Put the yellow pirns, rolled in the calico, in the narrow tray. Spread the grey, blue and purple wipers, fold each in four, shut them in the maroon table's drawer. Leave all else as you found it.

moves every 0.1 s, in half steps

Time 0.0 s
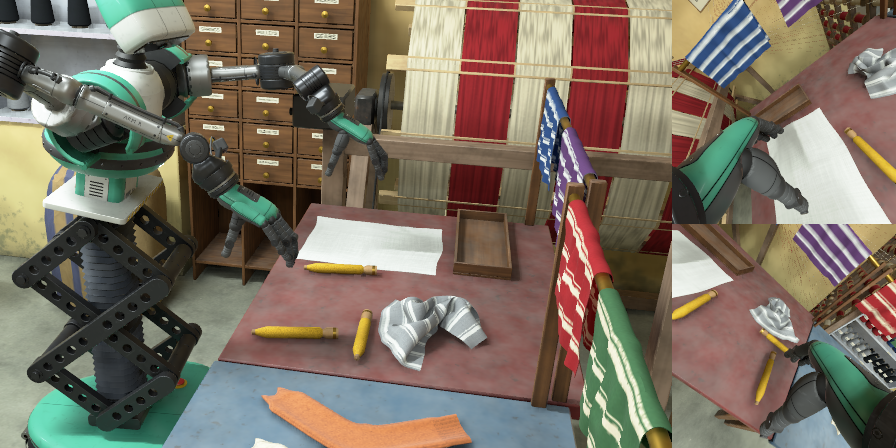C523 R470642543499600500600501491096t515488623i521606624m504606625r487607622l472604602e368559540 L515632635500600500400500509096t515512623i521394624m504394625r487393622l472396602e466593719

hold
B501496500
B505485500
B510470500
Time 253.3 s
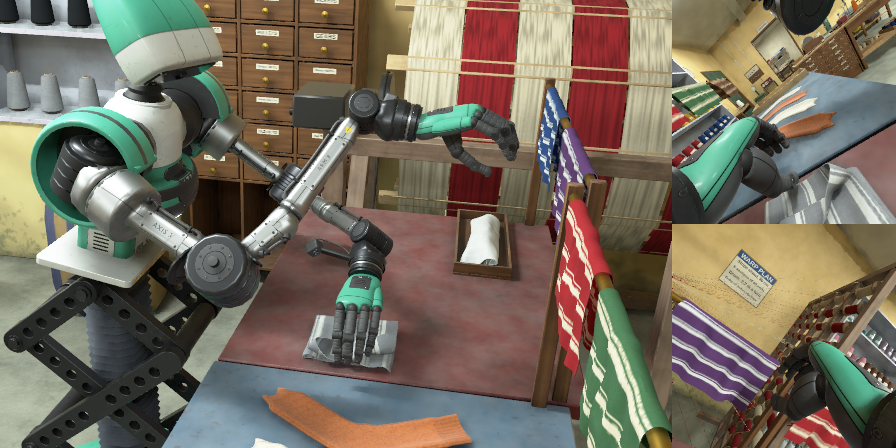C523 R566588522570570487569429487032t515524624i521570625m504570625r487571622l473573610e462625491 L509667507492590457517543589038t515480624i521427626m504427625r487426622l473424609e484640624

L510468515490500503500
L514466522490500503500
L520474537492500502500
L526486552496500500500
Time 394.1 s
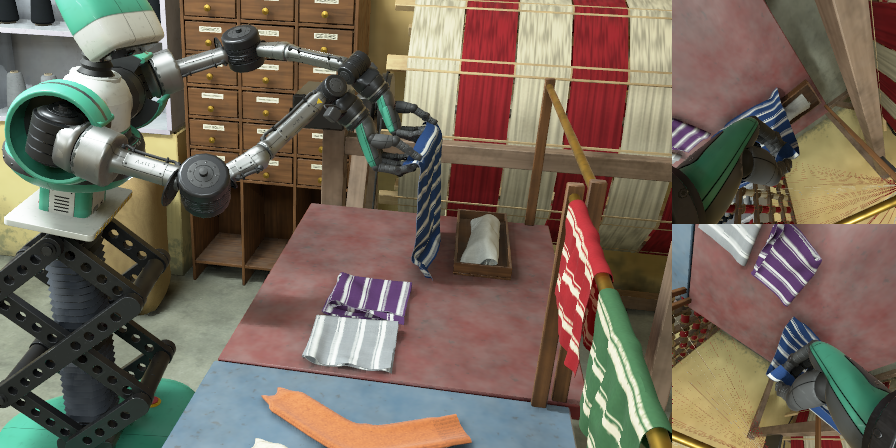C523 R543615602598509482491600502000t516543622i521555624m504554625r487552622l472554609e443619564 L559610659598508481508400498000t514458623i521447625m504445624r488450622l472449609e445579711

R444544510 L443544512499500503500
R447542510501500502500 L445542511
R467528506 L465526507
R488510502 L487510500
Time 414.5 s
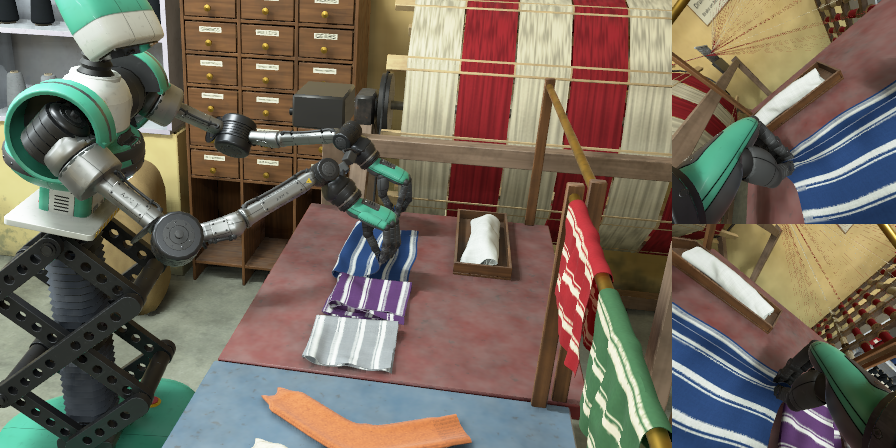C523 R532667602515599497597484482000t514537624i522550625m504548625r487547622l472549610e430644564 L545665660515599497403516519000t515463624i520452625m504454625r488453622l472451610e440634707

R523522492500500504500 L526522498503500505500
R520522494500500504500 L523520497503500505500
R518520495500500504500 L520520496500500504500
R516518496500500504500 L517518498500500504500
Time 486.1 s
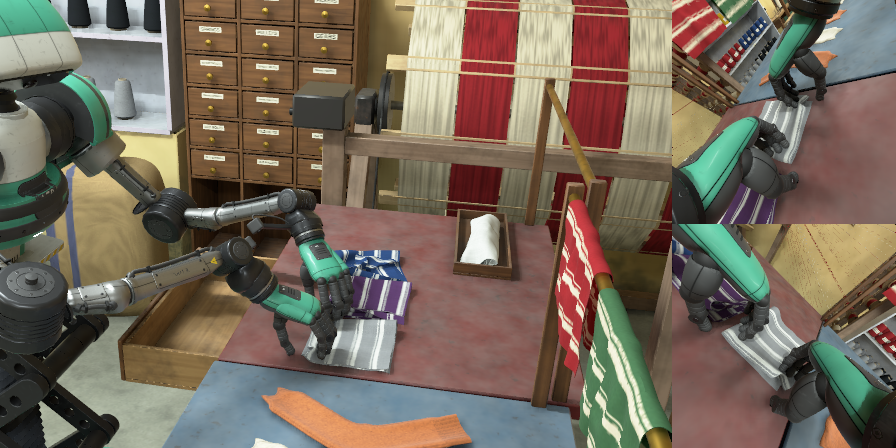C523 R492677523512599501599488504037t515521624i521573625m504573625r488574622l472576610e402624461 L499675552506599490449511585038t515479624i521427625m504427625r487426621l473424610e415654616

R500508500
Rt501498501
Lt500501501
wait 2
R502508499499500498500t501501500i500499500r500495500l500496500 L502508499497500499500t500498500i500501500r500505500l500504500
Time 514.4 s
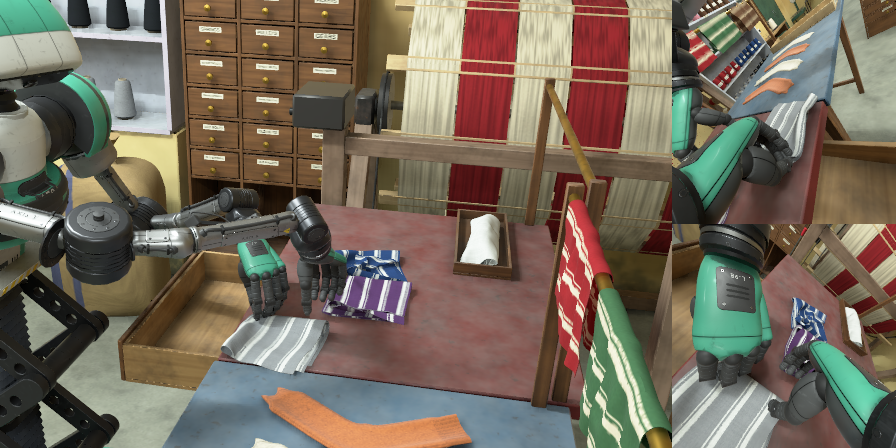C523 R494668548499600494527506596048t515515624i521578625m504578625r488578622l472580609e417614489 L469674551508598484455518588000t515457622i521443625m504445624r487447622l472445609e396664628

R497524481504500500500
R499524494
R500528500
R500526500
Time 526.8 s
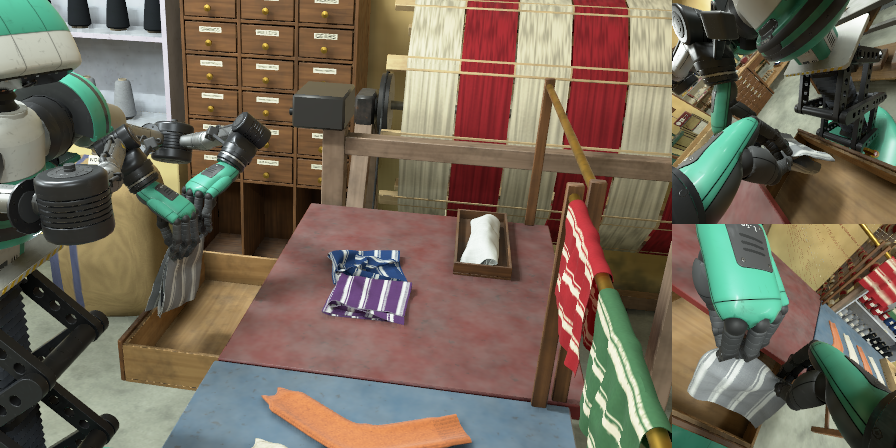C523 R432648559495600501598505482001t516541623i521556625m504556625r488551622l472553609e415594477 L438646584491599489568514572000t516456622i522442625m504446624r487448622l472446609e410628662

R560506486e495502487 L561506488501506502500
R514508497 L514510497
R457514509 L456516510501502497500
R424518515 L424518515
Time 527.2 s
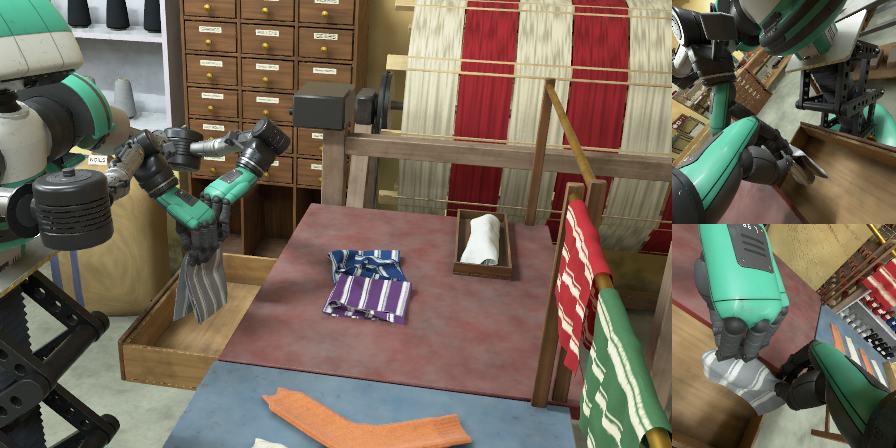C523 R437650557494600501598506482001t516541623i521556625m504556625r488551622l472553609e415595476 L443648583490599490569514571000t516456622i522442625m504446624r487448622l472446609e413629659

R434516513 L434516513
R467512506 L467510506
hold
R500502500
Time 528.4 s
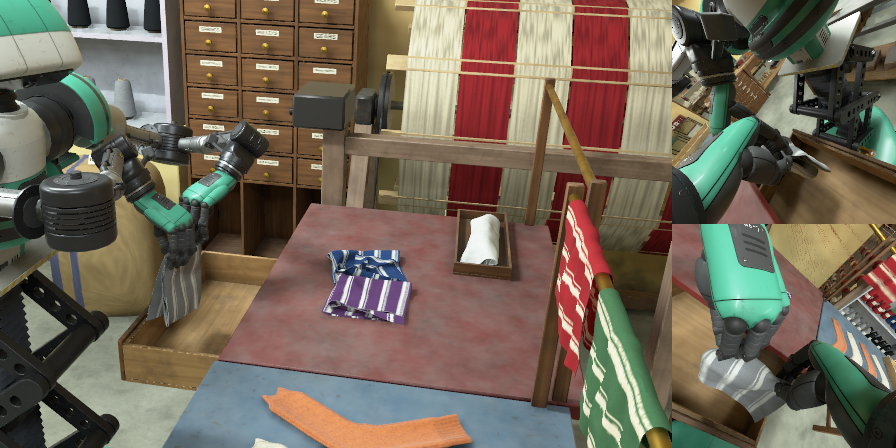C523 R428653559495600501598505482001t516541623i521556625m504556625r488551622l472553609e416597478 L435651585490599490570514571000t516456622i522442625m504446624r487448622l472446609e407629664

hold
hold
hold
hold
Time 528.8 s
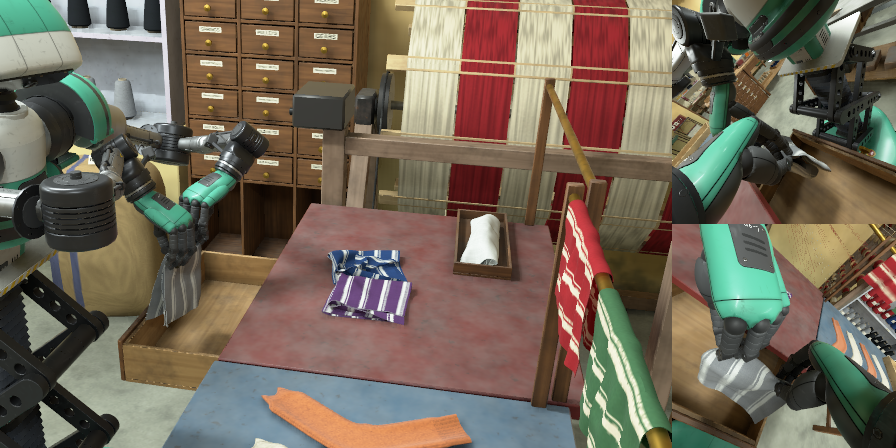C523 R428653559495600501598505482001t516541623i521556625m504556625r488551622l472553609e416597478 L435651585490599490570514571000t516456622i522442625m504446624r487448622l472446609e407629664

hold
hold
hold
hold
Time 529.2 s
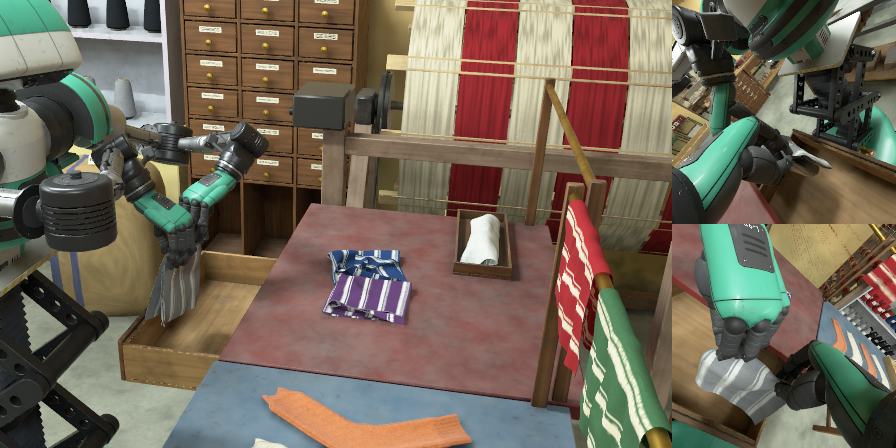C523 R428653559495600501598505482001t516541623i521556625m504556625r488551622l472553609e416597478 L435651585490599490570514571000t516456622i522442625m504446624r487448622l472446609e407629664

hold
hold
hold
hold
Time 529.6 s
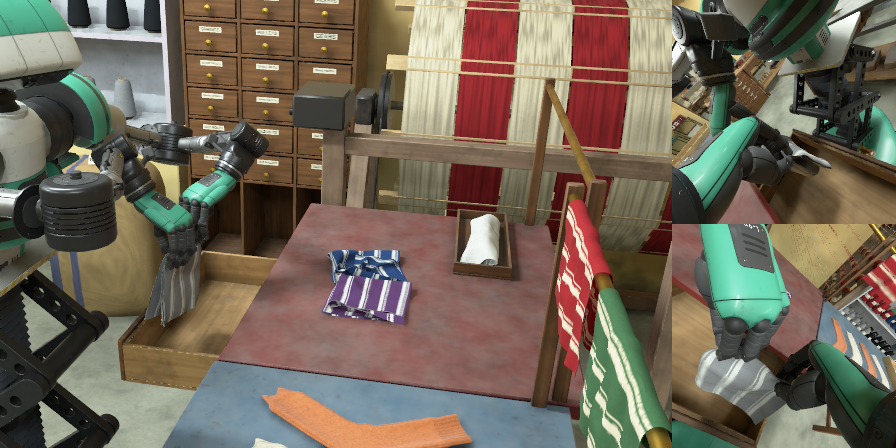C523 R428653559495600501598505482001t516541623i521556625m504556625r488551622l472553609e416597478 L435651585490599490570514571000t516456622i522442625m504446624r487448622l472446609e407629664

hold
hold
hold
hold
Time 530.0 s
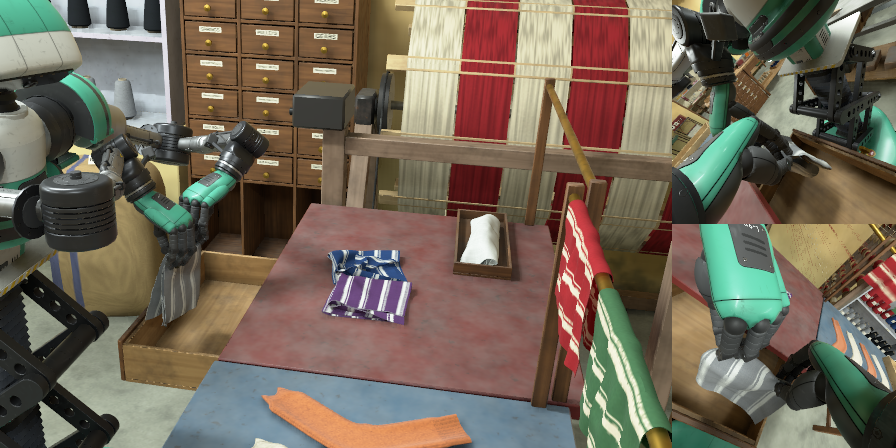C523 R428653559495600501598505482001t516541623i521556625m504556625r488551622l472553609e416597478 L435651585490599490570514571000t516456622i522442625m504446624r487448622l472446609e407629664

hold
hold
hold
hold
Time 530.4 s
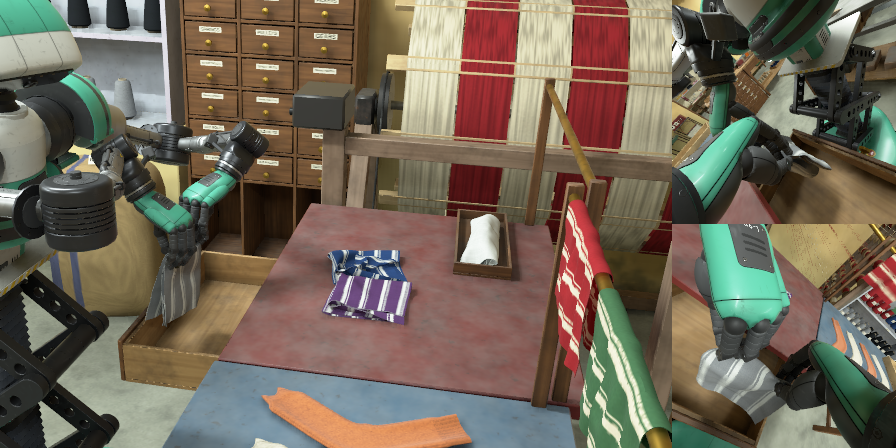C523 R428653559495600501598505482001t516541623i521556625m504556625r488551622l472553609e416597478 L435651585490599490570514571000t516456622i522442625m504446624r487448622l472446609e407629664

R500504500 L498502501
R500508500 L498508501
R500514500 L498514501
R498522501 L498522501502498499500
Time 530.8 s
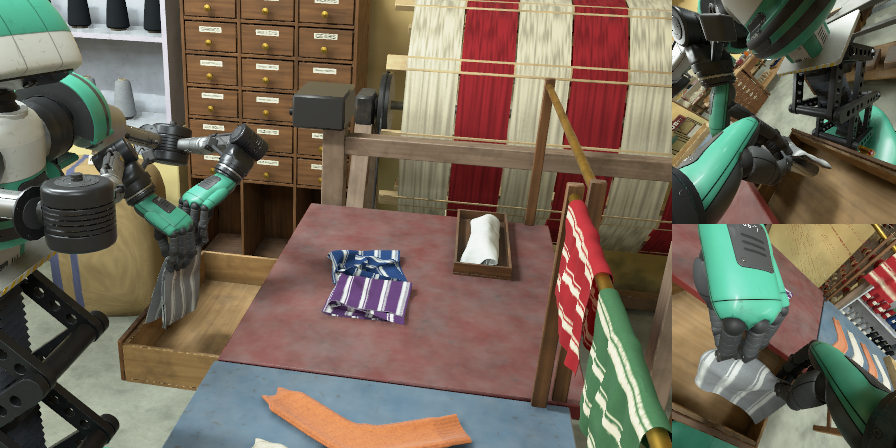C523 R428655559495600501598505482001t516541623i521556625m504556625r488551622l472553609e416597479 L434653585490599490570513571000t516456622i522442625m504446624r487448622l472446609e406629664

R496530502 L498528501
R496534502e502510508 L496534502501498497500
R495538503e502510508 L494536501501498497500
R495538503 L492538502503496496500
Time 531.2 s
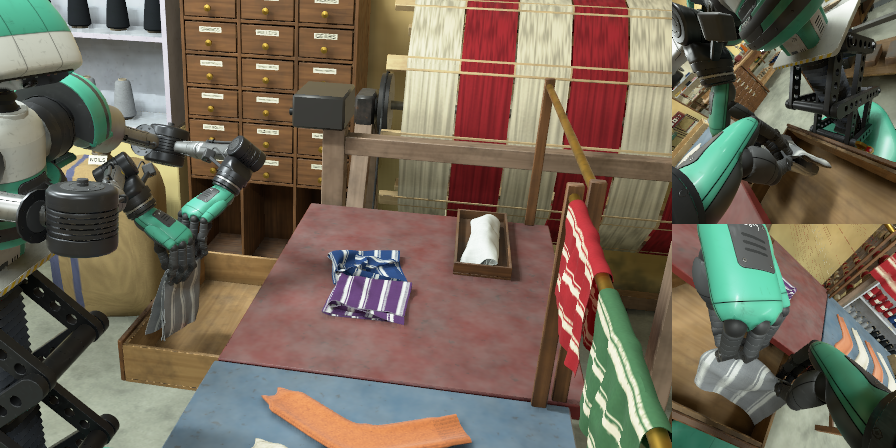C523 R427662560495600501598505482001t516541623i521556625m504556625r488551622l472553609e416600480 L434660585492599492568512572000t516456622i522442625m504446624r487448622l472446609e404630666

R490536503 L489536501
R485536501 L486536503504496498500
R479534502 L480534504504496498500
R475532504 L475534504503496496500
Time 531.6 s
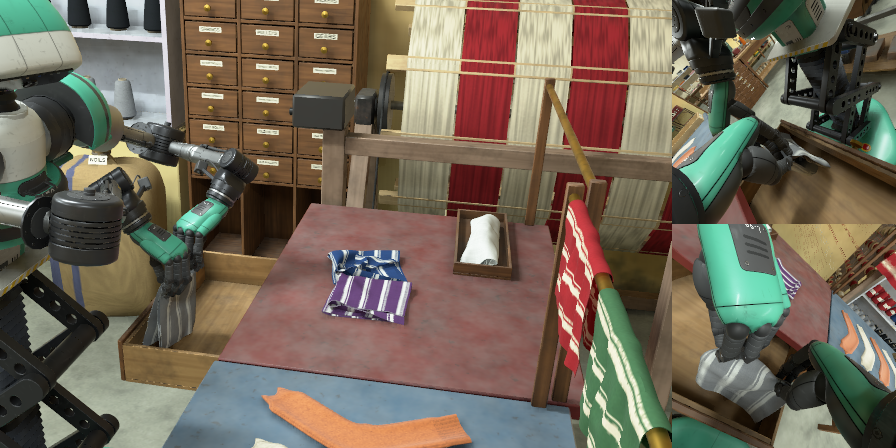C523 R424669560495600501598506482001t516541623i521556625m504556625r488551622l472553609e416604481 L431668586494600494566509574000t516456622i522442625m504446624r487448622l472446609e401630668

R478532505 L475532504503496496500
R486534503 L483532502503496496500
R497536499498500496500e501512511 L496534500502494495500
R510534497499502494500e502508508 L508534498502492492500
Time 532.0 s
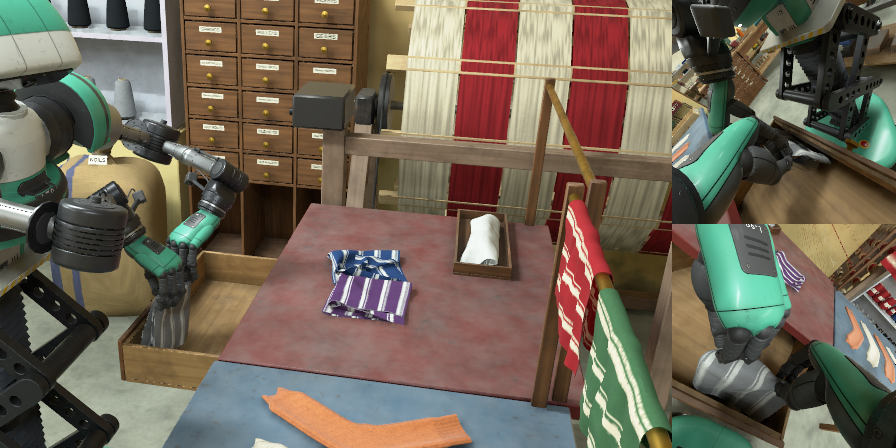C523 R422677561496600500598504482001t516541623i521556625m504556625r488551622l472553609e417608483 L428675586497600495564506577000t516456622i522442625m504446624r487448622l472446609e397629670

R520528496499500489500e502504508 L520528496501494488500
R527524495498500488500 L527524495498498488500
R531520495497500486500 L531522495497500486500
R531522495497500486500 L531522495496500484500
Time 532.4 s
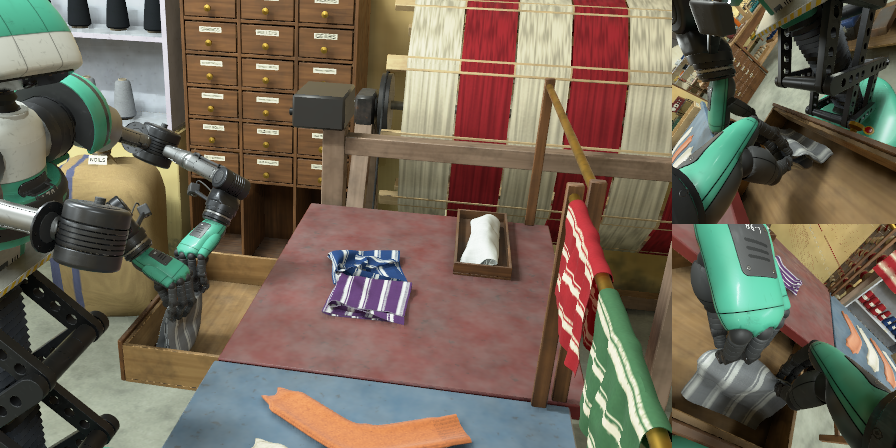C523 R428682560505600499598495482001t516541623i521556625m504556625r488551622l472553609e417609485 L434680585506600494563501578000t516456622i522442625m504446624r487448622l472446609e397631669

R530524493497500486500 L530522493496500484500
R528524494499500485500 L528524494499500485500
R528524494499500485500 L528526494499500485500
R527526495498500488500 L527526495497500486500
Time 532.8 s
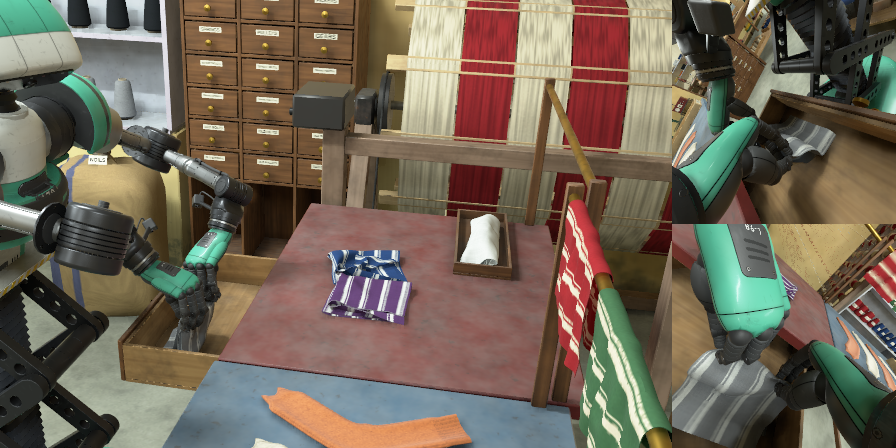C523 R435687558515599497597485482001t516541623i521556625m504556625r488551622l472553609e417610486 L441685584517598492563495578000t516456622i522442625m504446624r487448622l472446609e397633668

R527526495498500488500 L527526495498500488500e503504496
R527528495498500488500e493534499 L525526496498500488500
R527528495498500488500e487546493 L527526495498500488500
R525530491498500488500e485552492 L525530496498500488500
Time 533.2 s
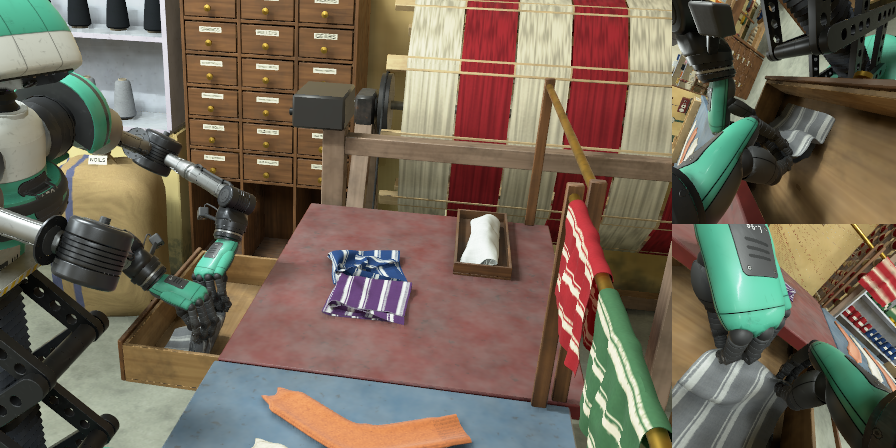C523 R440692558523597496596477482001t516541623i521556625m504556625r488551622l472553609e416616486 L447690583525596491562492578000t516456622i522442625m504446624r487448622l472446609e398635667

R524528494498500488500e485546492 L525530496498500488500
R524530494499500489500e485546492 L523530497497500490500
R525528496e482544492 L525528496
R524530494e481540490 L525530496
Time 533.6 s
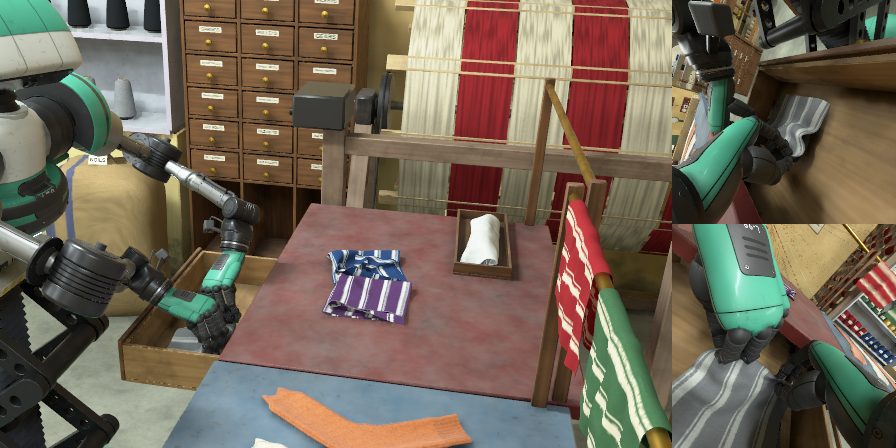C523 R445698557528596495594471482001t516541623i521556625m504556625r488551622l472553609e413625485 L452697582530595489561489578000t516456622i522442625m504446624r487448622l472446609e398638664

R524530494e486530494 L522530495
R520530496e487528498 L520530496
R519526497e487528498 L516526496
R512522498e487524498 L512520498
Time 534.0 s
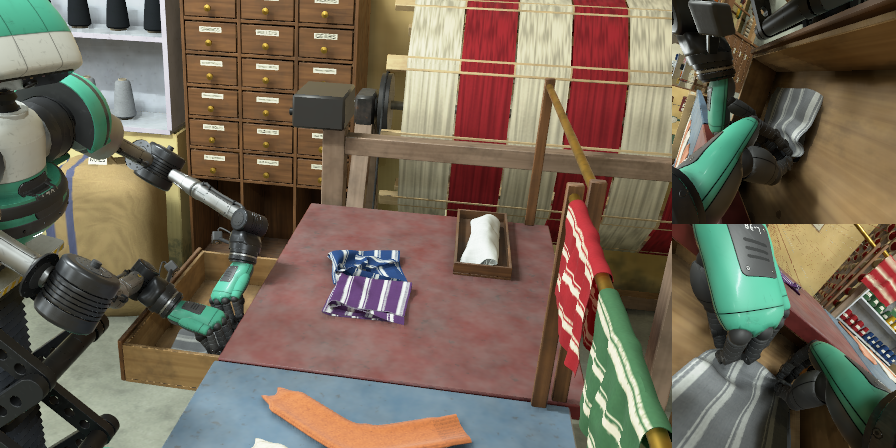C523 R450704556528596495594471482001t516541623i521556625m504556625r488551622l472553609e410631484 L456702581530595490561489578000t516456622i522442625m504446624r487448622l472446609e400641660

R509514495499500498500e491514500 L508514498
R504508498 L506508499
hold
R500502500
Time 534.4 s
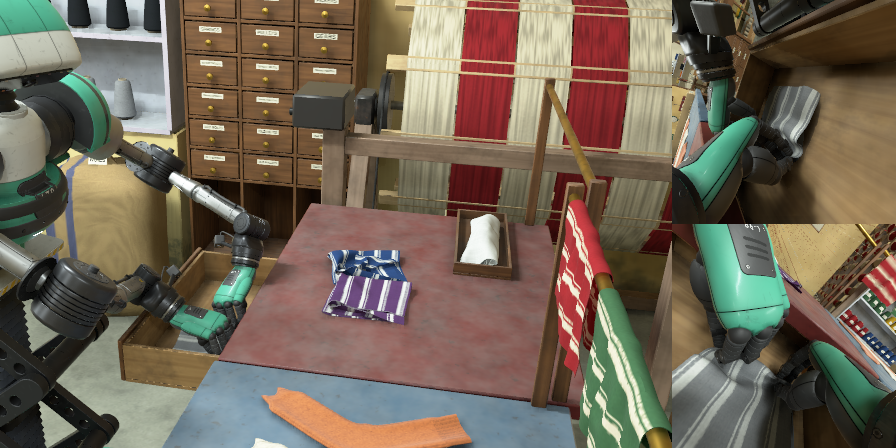C523 R451706555529596495594471483001t516541623i521556625m504556625r488551622l472553609e409633484 L457704581530595489561489578000t516456622i522442625m504446624r487448622l472446609e401642659

hold
hold
L504500500
L511500499
R502502499 L514500497
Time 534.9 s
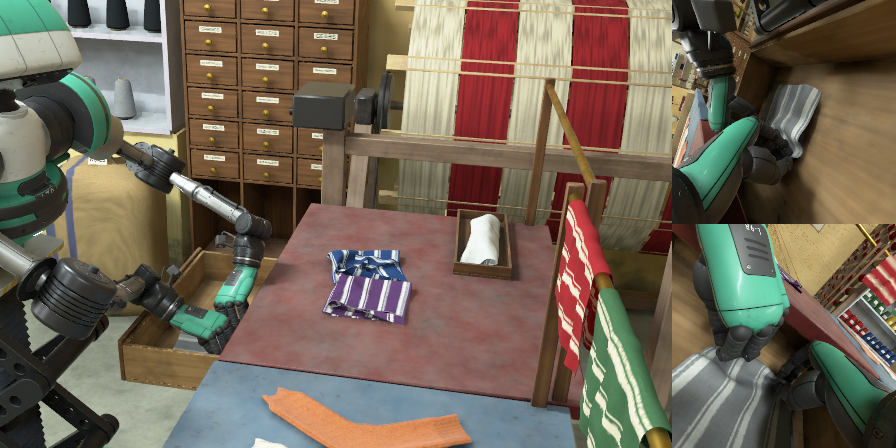C523 R451706555529596495594471483001t516541623i521556625m504556625r488551622l472553609e409633484 L458704581530595490561489578000t516456622i522442625m504446624r487448622l472446609e401642659

Rt501510496 L514500497
R502500499t500506498i500495498m500498499r500502500l500503500 L509500500t500497499i499505498m500499500r500498500l500497500
R500498500t500499500i500499499m500501500r500506500l500505500 L506498503t499504501i499501499m500496501r500495500l500494500
R500496500t499489501i500507500m500507500r500508499l500509500 L503496505t499514502i499494500m500490501r500490500l500492500
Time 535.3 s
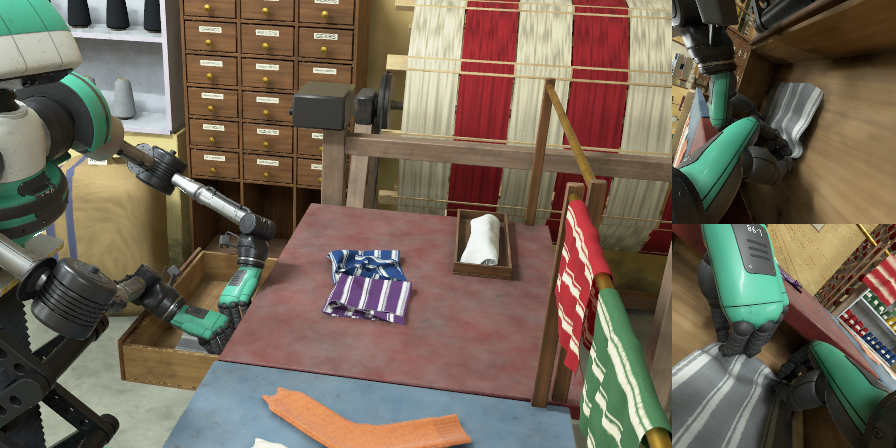C523 R451706555529596494594471483002t516540623i521557625m504557625r488554622l472556609e409633484 L460704581530595490561489578000t515458623i521442625m504444624r487445622l472442609e402643657

R498494501t499493501i500503500m500503500r500507499l500506500 L501494506t499510502i500498500m500495501r500493500
R496492500t499488501i500508500m501507500r500508499l499509500 L498492505t500513502i500492501m500492501r500492500l501492500
R492490502t500496500i500503500m500502500r500505500l500505500 L496490505t500504500i500498500m500498500r500496500l501495500
R490488503t500492500i500507500m500507500r500509501l501508500 L494488506t500508500i500493500m500493500r500492500l500491500
